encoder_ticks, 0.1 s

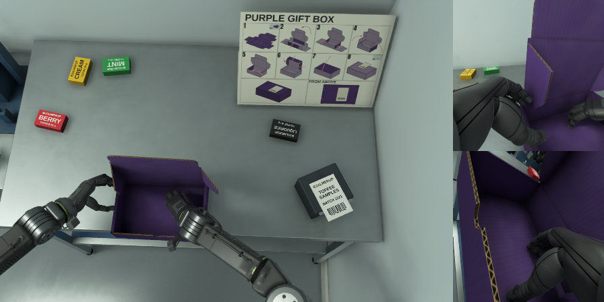R joints 98 26 -113 85 81 -36 29, 606 -37 864, 1 0 -100, 78 62 1, 70, tips 13 -2 105, 18 80 105, 3 80 105, -10 81 102, -23 81 90. L joints 95 52 -100 95 91 -24 56, 621 126 973, 6 -71 -70, -100 1 -10, 48, tips 13 -8 104, 18 -68 106, 3 -70 105, -11 -71 102, -23 -72 92. Torso joints 638. Base. Camera 325 -182 2160, 34 1 -94, 5 -100 1
3165,2345,761,3014,2969,1633,2376,70,13,-2,105,18,80,105,3,80,105,-10,81,102,-23,81,90,3125,2638,910,3124,3087,1779,2687,48,13,-8,104,18,-68,106,3,-70,105,-11,-71,102,-23,-72,92,638,0,0,2048

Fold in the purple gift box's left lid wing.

3151,2339,758,3000,2981,1635,2360,67,13,2,105,18,80,105,4,84,107,-10,81,102,-23,82,89,3122,2634,915,3113,3104,1777,2667,47,13,-10,104,18,-65,105,3,-70,105,-11,-70,102,-23,-72,92,637,0,0,2048
